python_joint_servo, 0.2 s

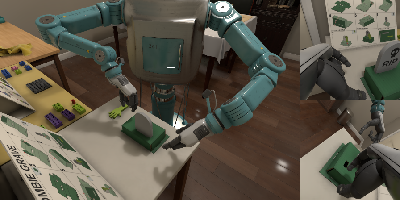R joints 96 48 -102 125 58 -46 26, 445 -92 850, 8 -4 -100, 48 88 1, 25, tips 15 19 124, 15 74 125, 6 44 74. L joints 68 40 -65 80 104 -47 6, 575 104 846, -31 -59 -74, -89 46 0, 44, tips 15 -6 124, 15 -87 125, 6 -44 74. Torso joints 228. Base. Camera 981 115 1337, -76 -16 -62, -20 98 -1
right.servo_j([1.682, 0.838, -1.773, 2.190, 1.006, -0.806, 0.449])
right.gripper.move(0.025)
right.move_thumb(0.015, 0.019, 0.124)
right.move_index(0.015, 0.074, 0.125)
right.move_middle(0.006, 0.044, 0.074)
left.servo_j([1.194, 0.702, -1.131, 1.400, 1.814, -0.818, 0.098])
left.gripper.move(0.044)
left.move_thumb(0.015, -0.006, 0.124)
left.move_index(0.015, -0.087, 0.125)
left.move_middle(0.006, -0.044, 0.074)
torso.move(0.228)
base.move(0.000, 0.000, 0.000)

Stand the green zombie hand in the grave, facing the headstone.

right.servo_j([1.714, 0.903, -1.827, 2.109, 1.321, -0.685, 0.225])
right.move_index(0.015, 0.074, 0.126)
right.move_middle(0.006, 0.043, 0.074)
left.servo_j([1.194, 0.700, -1.132, 1.397, 1.815, -0.819, 0.096])
left.gripper.move(0.045)
